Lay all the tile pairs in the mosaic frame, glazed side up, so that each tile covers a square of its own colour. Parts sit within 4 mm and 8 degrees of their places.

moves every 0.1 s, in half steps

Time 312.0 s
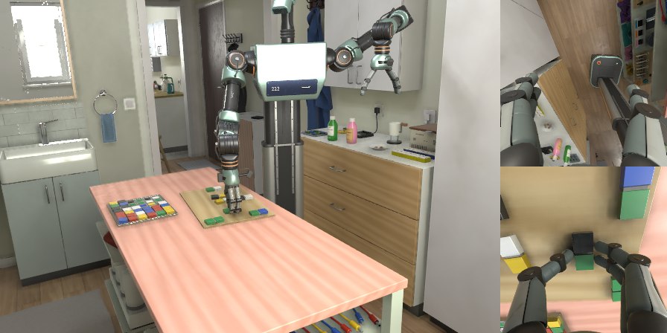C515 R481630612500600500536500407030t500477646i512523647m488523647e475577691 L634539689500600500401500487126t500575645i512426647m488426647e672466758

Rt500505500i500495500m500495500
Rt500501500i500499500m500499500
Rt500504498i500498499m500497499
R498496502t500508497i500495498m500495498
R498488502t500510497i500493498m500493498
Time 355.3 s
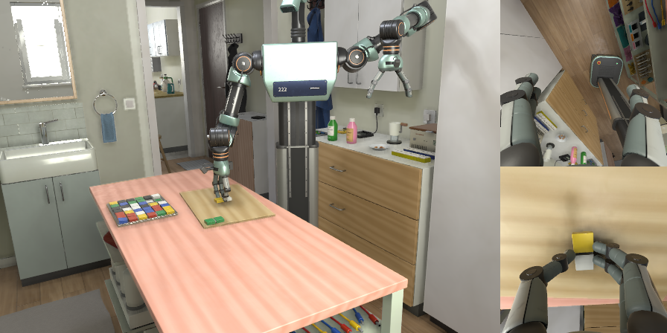C515 R471628638499600500454500589025t500479645i512521646m488521647e471583716 L634539660500600500400500504126t500575645i512426647m488426647e683466721

R462472506500476500500
R431476508500456498500
R397484512500436498500
R381494514500426498500
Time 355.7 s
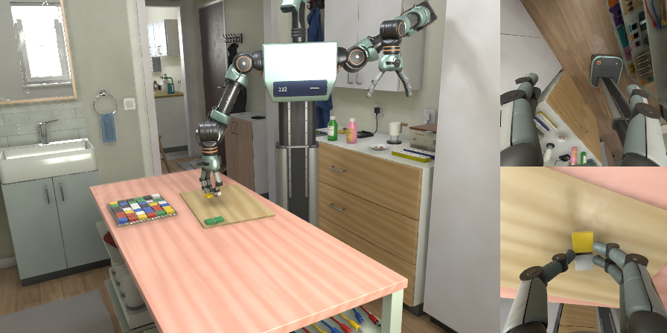C515 R458623639500600500430500572025t500479645i512521646m488521646e456577718 L634539660500600500400500504126t500575645i512426647m488426647e683466721

R371496516500420502500
R373496514498420504500
R373498514497418512500
R373498516495416520500
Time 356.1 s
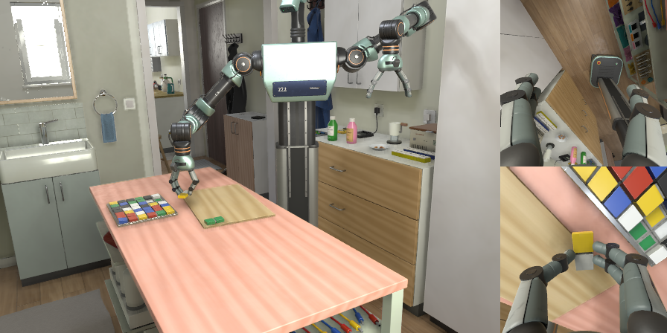C515 R431623641496600499403497522025t500479645i512521646m488521646e437562722 L633539660500600500400500504126t500575645i512426647m488426647e683466721

R377500514496418524500
R379500514498420524500
R397502514501432520500
R421502511503448514500
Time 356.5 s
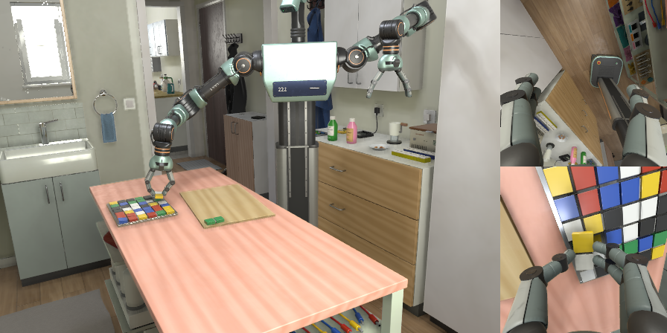C515 R406624644483598491407482468025t500479645i512521646m488521646e428551726 L633539660500600500400500504126t500575645i512426647m488426647e683466721

R453502507504470506500
R484500503502488502500
hold
R502496502
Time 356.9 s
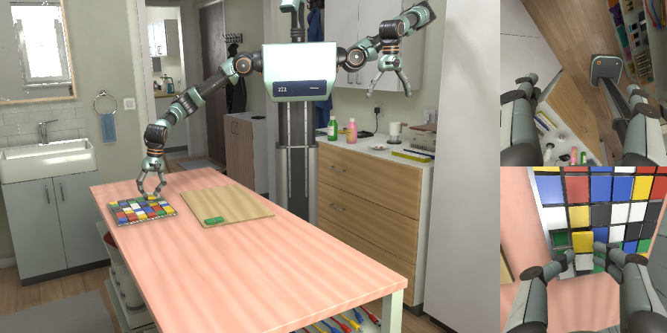C515 R400624644482598491413479455025t500479645i512521646m488521646e427550726 L633539660500600500400500504126t500575645i512426647m488426647e683466721

hold
R500498502
R500500502
R502508502
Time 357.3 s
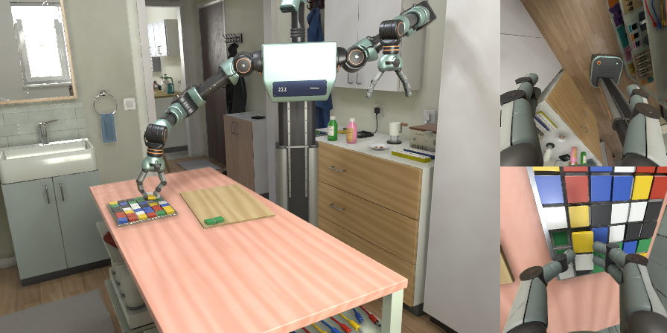C515 R400625645482598491413479455025t500479645i512521646m488521646e427550726 L633539660500600500400500504126t500575645i512426647m488426647e683466721

R502518502
R502518502
R502514502
hold
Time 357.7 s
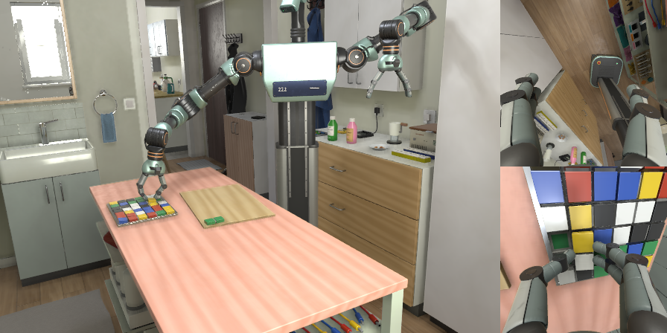C515 R400628644482598491413479455025t500479645i512521646m488521646e429553726 L633539660500600500400500504126t500575645i512426647m488426647e683466721

hold
hold
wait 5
R502498502t500504499i500496499m500496499
Rt500499500i500499500m500499500
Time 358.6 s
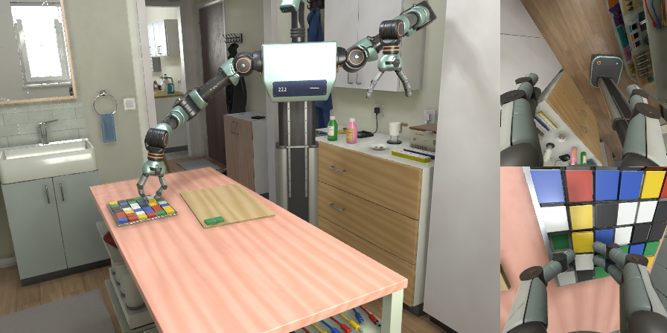C515 R400629645482598491413479455026t500479645i512521646m488521647e429553726 L633539660500600500400500504126t500575645i512426647m488426647e683466721

R502496504t500498500i500502500m500502500
R502490502t500498500i500503500m500503500
R502482500500498500500t500497500i500505500m500505500
R506474496500496500500t500492500i500508500m500508500
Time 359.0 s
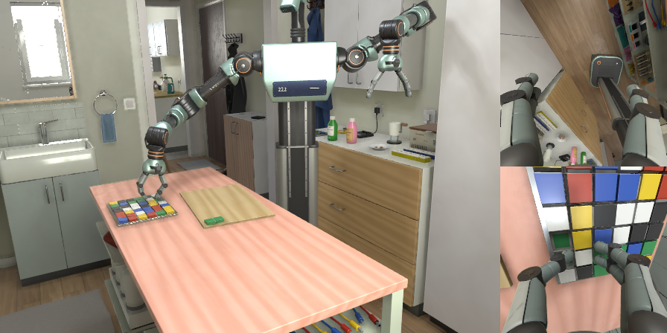C515 R400626645482598491413479455033t500475646i512525647m488525647e428552726 L633539660500600500400500504126t500575645i512426647m488426647e683466721

R523472483504484500500t500492500i500507500m500507500
R544474465506470500500
R572482440512454497500
R591488424517440491500
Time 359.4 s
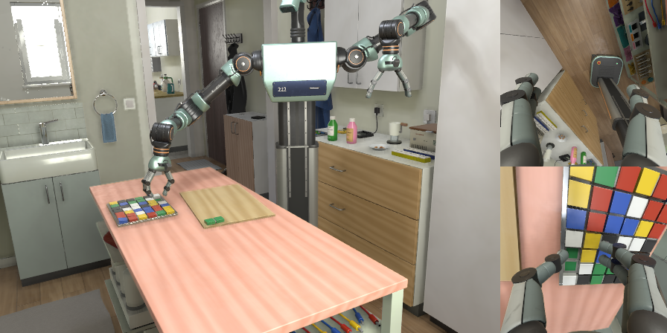C515 R411622635485599492427484433045t500468646i512531647m488531647e432557720 L633539660500600500400500504126t500575645i512426647m488426647e683465721

R602494414517434487500
R606496411515430485500
R604498414513430487500
R604498414509428489500
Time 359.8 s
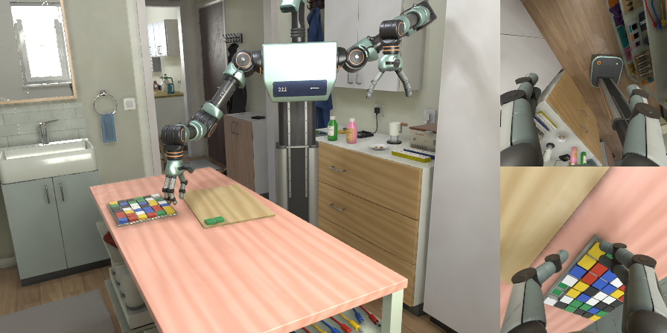C515 R433622617498600499468498405046t500468646i512531647m488531647e450567698 L634539660500600500400500504126t500575645i512426647m488426647e683466721

R606500415504428492500
R604502414502430498500
R602508416500430500500
R602512416500432500500
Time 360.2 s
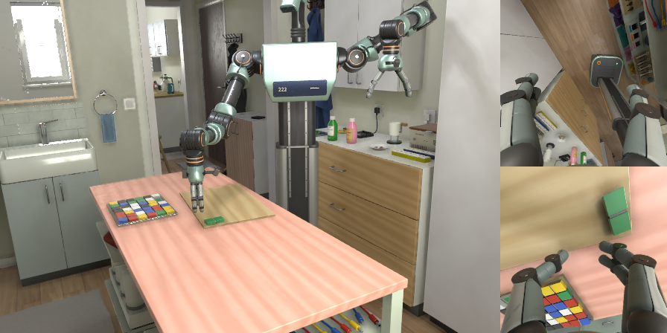C515 R455623598500600500519500402046t500468646i512531647m488531647e469566679 L634539660500600500400500504126t500575645i512426647m488426647e683466721

R587514431498442500500
R568512446498454500500
R536508472498474500500
R515504489498488500500
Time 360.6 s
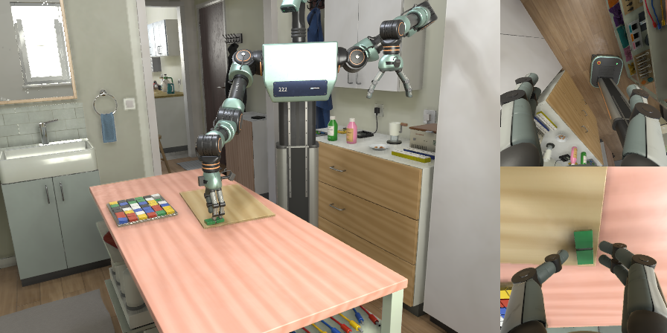C515 R467626588500600500545500411046t500468646i512531647m488531647e479560667 L634539660500600500400500504126t500575645i512426647m488426647e683466721

R500502500
hold
hold
hold
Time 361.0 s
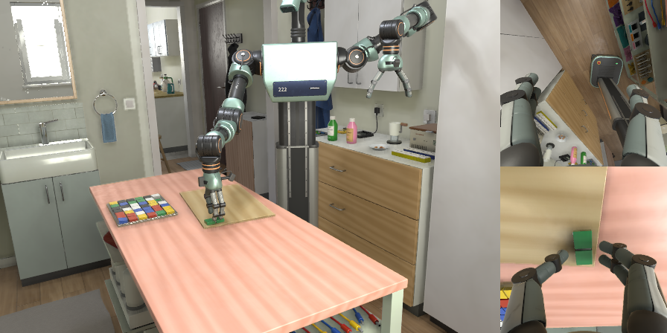C515 R467626588500600500546500411046t500468646i512531647m488531647e480559667 L634539660500600500400500504126t500575645i512426647m488426647e683466721

hold
hold
R498498504
hold
hold
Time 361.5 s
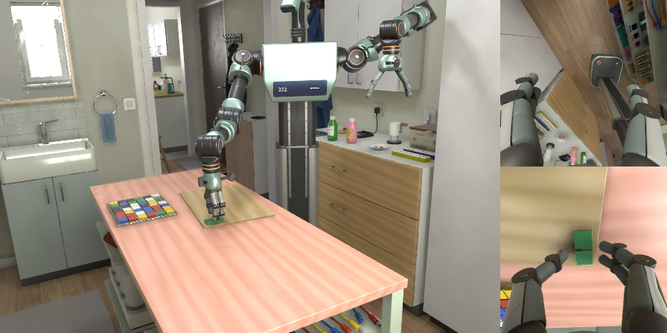C515 R467626588500600500546500411046t500468646i512531647m488531647e480560667 L634539660500600500400500504126t500575645i512426647m488426647e683466721

hold
R498508502t500505500i500495500m500495500
R498518502
R498520502t500505500i500495500m500495500
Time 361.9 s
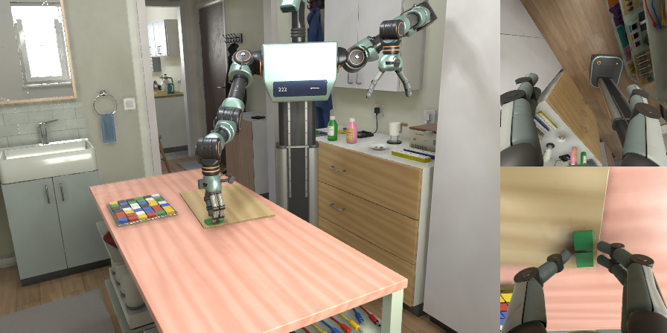C515 R467629588500600500546500411038t500472646i512527647m488527647e480559667 L634539660500600500400500504126t500575645i512426647m488426647e683466721

R500514502t500505500i500495500m500495500
R500506502500500500500t500505500i500495500m500495500
Rt500505500i500495500m500495500
Rt500505500i500495500m500495500
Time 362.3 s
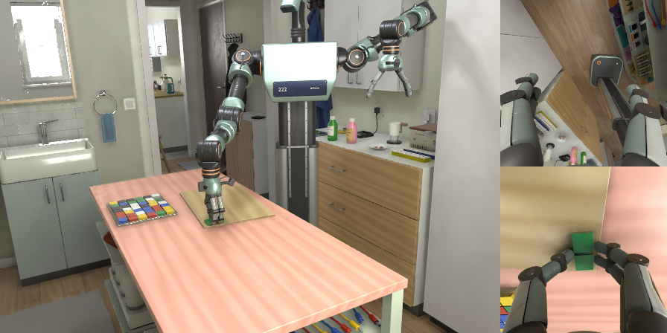C515 R467630588500600500546500411028t500477646i512522647m488522647e480558666 L634539660500600500400500504126t500575645i512426647m488426647e683466721

Rt500501500i500495500m500495500
Rt500503499i500498499m500498499
R500496504t500506498i500496499m500496499
R498490504t500510497i500495498m500495498
R498482504t500510497i500494498m500494498
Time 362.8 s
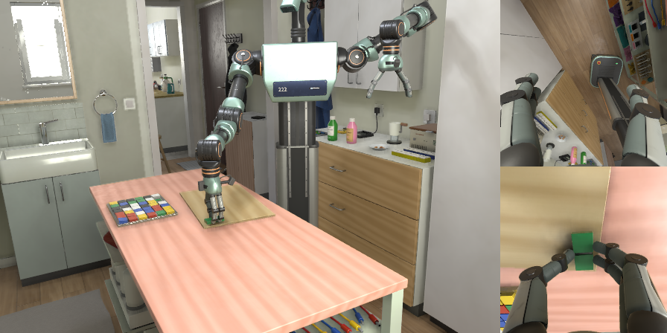C515 R467629588500600500546500411026t500478646i512521647m488521647e480559666 L634539660500600500400500504126t500575645i512426647m488426647e683466721

R494476508500504500500t500510497i500493498m500493498
R485472517500510500500
R461474540500528500500
R436478566500548500500
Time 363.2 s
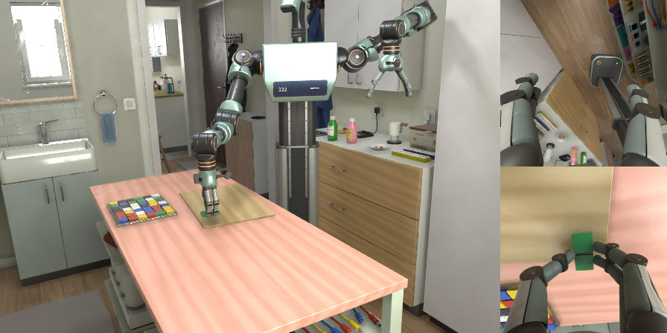C515 R462624594500600500532500405025t500479646i512521647m488521647e477563671 L634539660500600500400500504126t500575645i512426647m488426647e683466721

R412486591500566500500
R399492602500574500500
R393496609500578502500
R395498608498578504500
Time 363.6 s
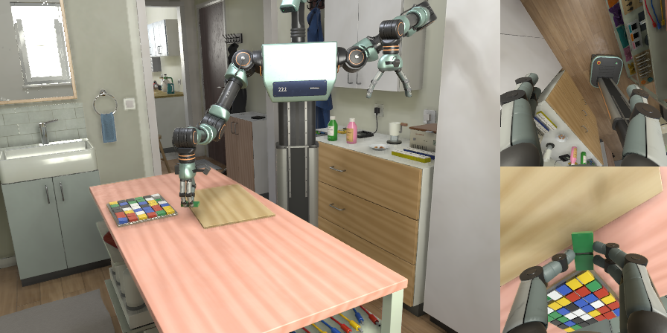C515 R441623615499600500480499402025t500479646i512521647m488521647e460570690 L633539660500600500400500504126t500575645i512426647m488426647e683466721

R395500610494582508500
R397500608489582511500
R399500606487578511500
R403502602485574511500
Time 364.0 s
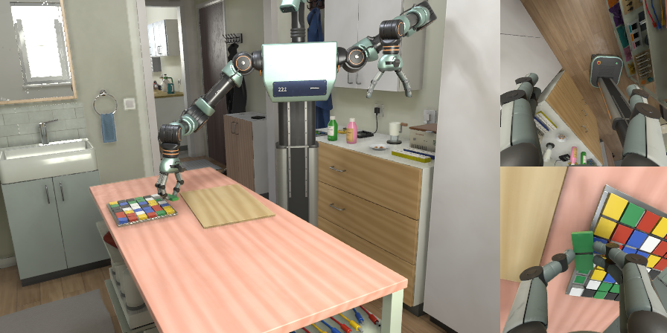C515 R419624637490599495431489429025t500479646i512521647m488521647e438563716 L633539660500600500400500504126t500575645i512426647m488426647e683466721

R416502587488564507500
R436502566490550501500
R464500538494530500500
R485500517498514500500
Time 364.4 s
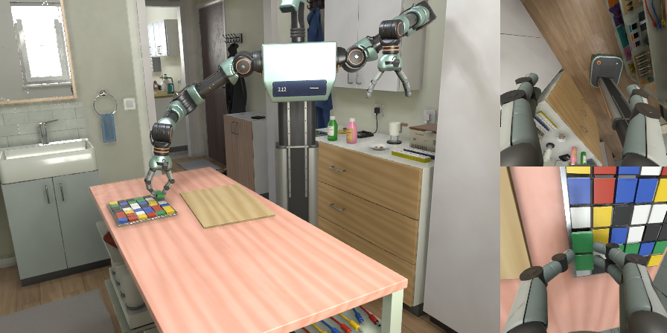C515 R407624648486599492413484454025t500479646i512521647m488521647e425548729 L633539660500600500400500504126t500575645i512426647m488426647e683466721

R498498506
hold
hold
hold
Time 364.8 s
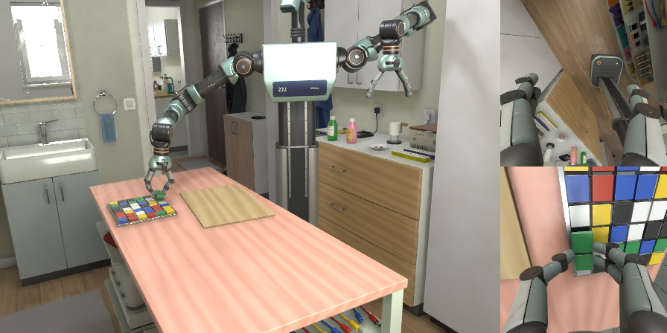C515 R407624648486599493412484455025t500479646i512521647m488521647e425547729 L634539660500600500400500504126t500575645i512426647m488426647e683466721

R500508502
R502516502
R502518502
R502512500
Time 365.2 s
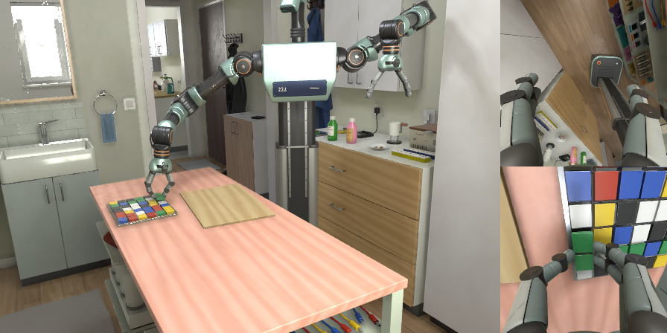C515 R407628648486599493412484455025t500479646i512521647m488521647e427550729 L633539660500600500400500504126t500575645i512426647m488426647e683466721

hold
hold
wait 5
R502500502t500505499i500496499m500496499
Rt500499500i500499500m500499500
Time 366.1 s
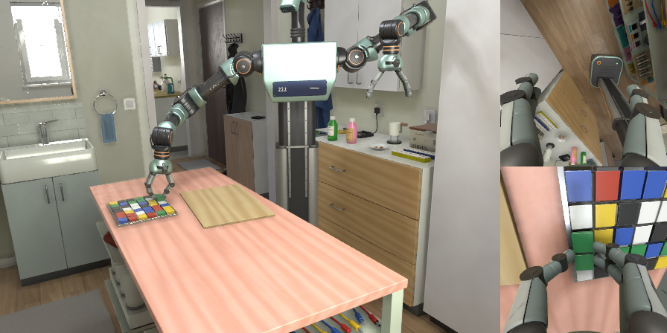C515 R407628648486599493412484455026t500478646i512521647m488521647e427551729 L633539660500600500400500504126t500575645i512426647m488426647e683466721

R502494500t500498500i500502500m500502500
R500486500t500498500i500503500m500503500
R502474502t500497500i500505500m500505500
R504462502t500493500i500508500m500508500
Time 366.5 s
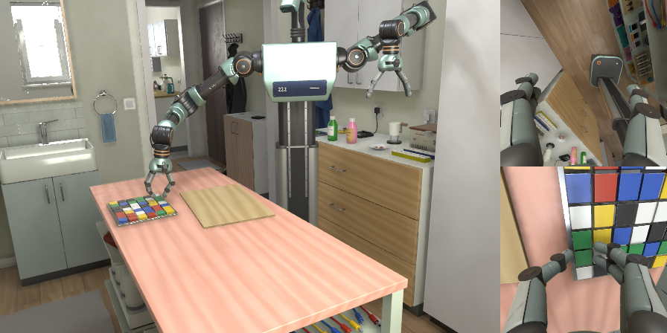C515 R407626648486599493412484455031t500476646i512524647m488524647e426549729 L633539660500600500400500504126t500575645i512426647m488426647e683466721

R508452503t500485500i500515500m500515500
R514446503502502498500t500479500i500521500m500521500
R522444501502502494500t500476500i500524500m500523500
R530444502504500492500t500483499
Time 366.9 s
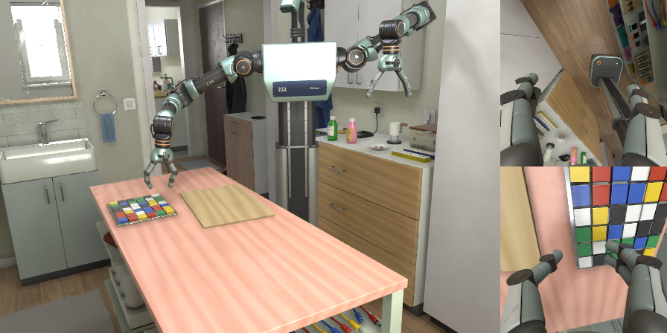C515 R410616648487599494412486455071t500455646i512543647m488544647e421538729 L633539660500600500400500504126t500575645i512426647m488426647e683466721

R532448502507500490500
R534456502507500486500i500503499
R532464502505500486500t500499500
R532474502505500488500
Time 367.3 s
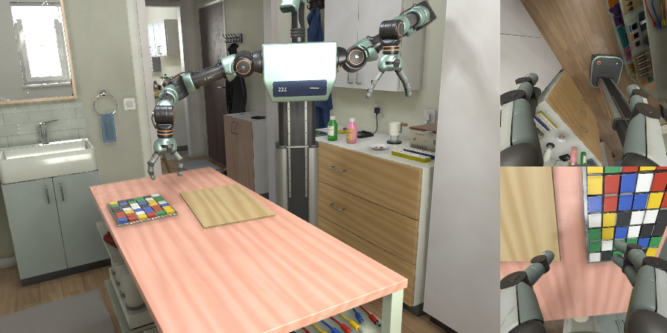C515 R417606648495600498411495455089t500446645i512553647m488552647e418530727 L634539660500600500400500504126t500575645i512426647m488426647e683466721

R534486502504500492500
R536494502502500494500
R534500502
R534500502
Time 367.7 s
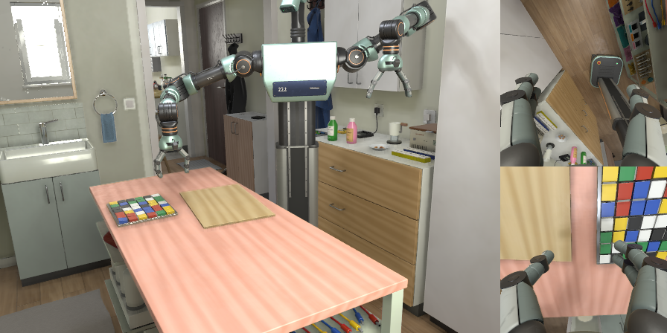C515 R424605648500600500411500455090t500446646i512553646m488552647e419533727 L633539660500600500400500504126t500575645i512426647m488426647e683466721

R534500502
R532500502
R528502504
R522502503
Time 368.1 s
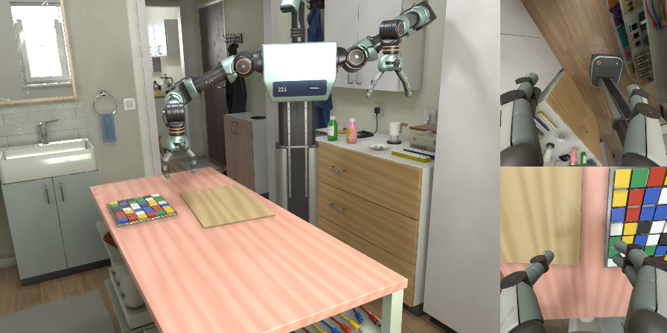C515 R431606648500600500411500455090t500446646i512553646m488552647e421538727 L634539660500600500400500504126t500575645i512426647m488426647e683466721

R512502503
hold
R502498502
hold
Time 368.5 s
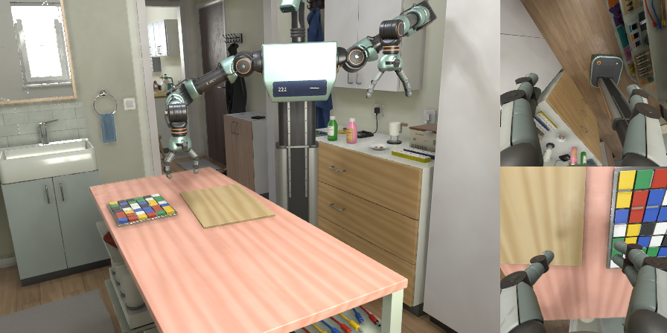C515 R432606648500600500411500455090t500446646i512553646m488552647e422540727 L634539660500600500400500504126t500575645i512426647m488426647e683466721

hold
hold
hold
hold
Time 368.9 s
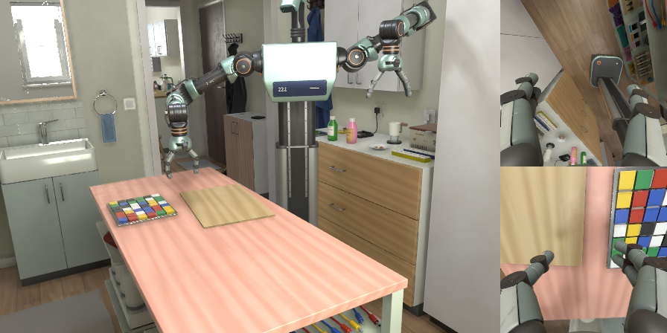C515 R432606648500600500411500455090t500446646i512553646m488552647e422540727 L634539660500600500400500504126t500575645i512426647m488426647e683466721

hold
hold
hold
hold
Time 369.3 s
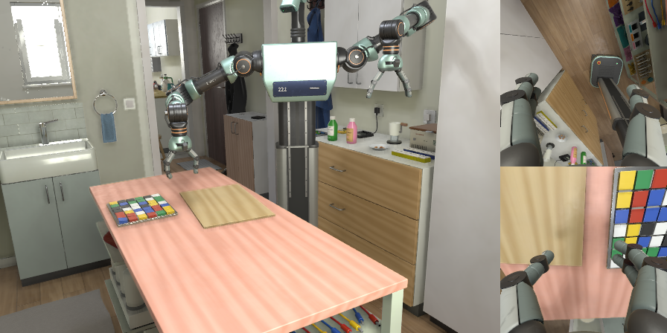C515 R432606648500600500411500455090t500446646i512553646m488552647e422540727 L634539660500600500400500504126t500575645i512426647m488426647e683466721

done
